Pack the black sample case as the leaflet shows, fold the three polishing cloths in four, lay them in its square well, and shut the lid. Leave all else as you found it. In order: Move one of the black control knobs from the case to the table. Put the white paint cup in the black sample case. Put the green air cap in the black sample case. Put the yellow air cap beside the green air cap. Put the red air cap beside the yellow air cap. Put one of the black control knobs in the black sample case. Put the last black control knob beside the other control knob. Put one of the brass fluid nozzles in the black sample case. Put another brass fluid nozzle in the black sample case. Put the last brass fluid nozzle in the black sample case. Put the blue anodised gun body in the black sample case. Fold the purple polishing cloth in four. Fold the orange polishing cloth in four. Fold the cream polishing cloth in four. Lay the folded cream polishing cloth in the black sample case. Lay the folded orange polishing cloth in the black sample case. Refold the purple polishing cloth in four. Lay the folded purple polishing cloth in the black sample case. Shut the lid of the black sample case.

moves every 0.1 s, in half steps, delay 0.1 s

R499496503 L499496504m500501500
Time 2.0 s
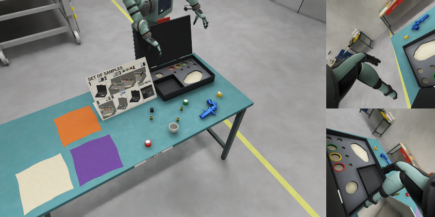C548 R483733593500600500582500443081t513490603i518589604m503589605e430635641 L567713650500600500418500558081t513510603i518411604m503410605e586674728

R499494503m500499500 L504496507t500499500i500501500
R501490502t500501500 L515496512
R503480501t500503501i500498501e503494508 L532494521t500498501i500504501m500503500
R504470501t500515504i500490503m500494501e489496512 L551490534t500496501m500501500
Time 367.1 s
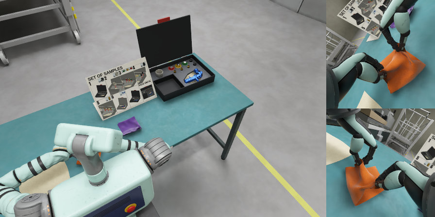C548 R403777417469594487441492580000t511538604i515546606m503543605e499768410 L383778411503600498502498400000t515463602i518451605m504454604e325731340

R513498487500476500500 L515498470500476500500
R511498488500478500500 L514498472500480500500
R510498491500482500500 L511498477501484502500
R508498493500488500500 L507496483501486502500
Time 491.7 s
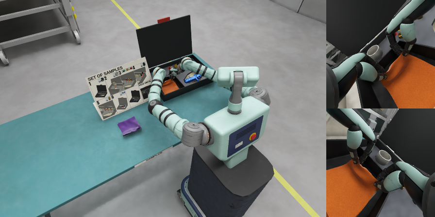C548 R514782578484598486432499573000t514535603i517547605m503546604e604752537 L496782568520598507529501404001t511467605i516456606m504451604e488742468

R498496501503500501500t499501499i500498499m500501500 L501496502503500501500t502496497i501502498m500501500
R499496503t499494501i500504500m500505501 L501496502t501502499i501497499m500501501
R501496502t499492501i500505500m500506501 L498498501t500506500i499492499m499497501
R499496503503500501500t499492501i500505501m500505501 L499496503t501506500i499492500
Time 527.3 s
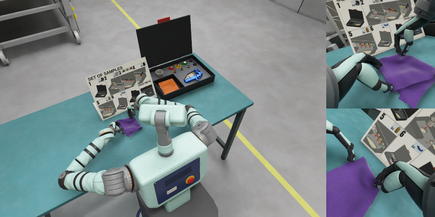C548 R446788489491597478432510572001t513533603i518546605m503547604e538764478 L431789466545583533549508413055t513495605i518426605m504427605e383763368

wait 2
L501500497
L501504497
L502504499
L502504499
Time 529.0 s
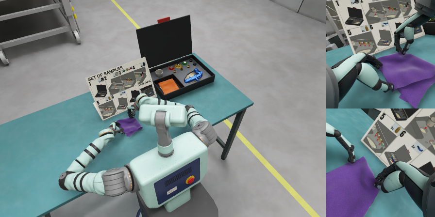C548 R446788489491597478432510572001t513533603i518546605m503547604e538764478 L431790466546582533549508413056t515495605i518426605m504426605e383764368

L505506496498494501500t495506499m498495500
L505506496498494501500t495508499i500498500m498494500
L506504498500494500500t495508499i500497500m498494500
L506504498500494500500t495508499i500498500m498494500
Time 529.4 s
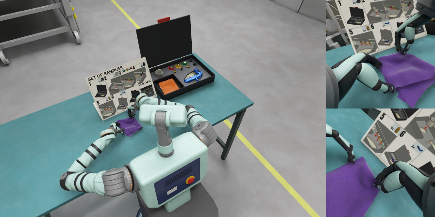C548 R446788489491597478432510572001t513533603i518546605m503547604e538764478 L431790465544583535553507415062t514497605i518423605m503423605e384765368

L505506496500496500500
Lt495504499m499497500
L502504499
Lt498496500i500502500m500501500
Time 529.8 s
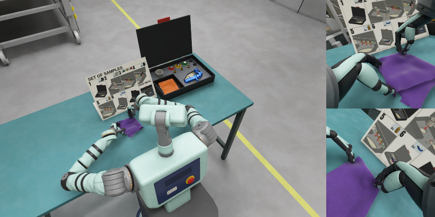C548 R446788489491597478432510572001t513533603i518546605m503547604e538764478 L432790465544582536555507417071t513504604i518421605m503419605e385766368

Lt500489501i500505500m501504500
Lt500483501i500509500m501506500
Lt499486501
Lt498492500i500504500m499505500
Li500502500m499506500
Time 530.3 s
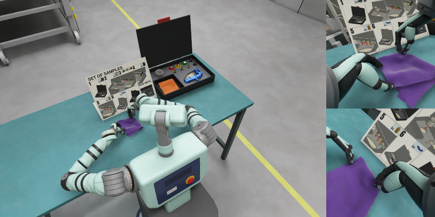C548 R446788489491597478432510572001t513533603i518546605m503547604e538764478 L432790465544582536555507417054t515492605i518429605m504422605e385766368

Lt497499499
hold
Li500501500m499505501
hold
L501494497t498501500i500499500
L501490497t499505500i500496500m499501500
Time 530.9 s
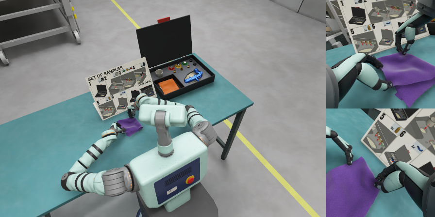C548 R446788489491597478432510572001t513533603i518546605m503547604e538764478 L432790465544582537555508417049t514490604i518431605m504425605e385767368

L502484499t499507500i500494500m500498500
L503480501t500508500i500492500m500495500
L500482506497502503500t500502500i500498500m500499500
L497486516493508511500
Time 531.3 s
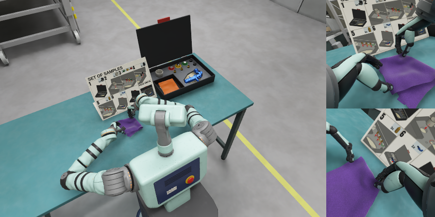C548 R446788489491597478432510572001t513533603i518546605m503547604e538764478 L432788466544582536555507417058t513496604i518425606m503425605e384765369

L495488523492514515500t500496500i500504500m500504500
L494488525492516515500t500496500i500501500m500501500
L494490525490516516500t500491500i500504500m500503500
L494490525490514516500t500496500i500504500m500504500
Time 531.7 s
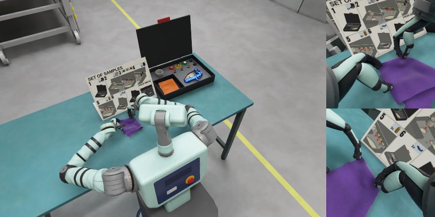C548 R446788489491597478432510572001t513533603i518546605m503547604e538764478 L430786470539588528547507412055t513494604i518427606m503427605e383759375

L494490525492514515500t500496500i500504500m500505500
L494490525492514515500t500498500i500505500m500505500
L494492525490514516500t500496500i500505500m500505500
L494492525490514516500t500496500i500505500m500505500
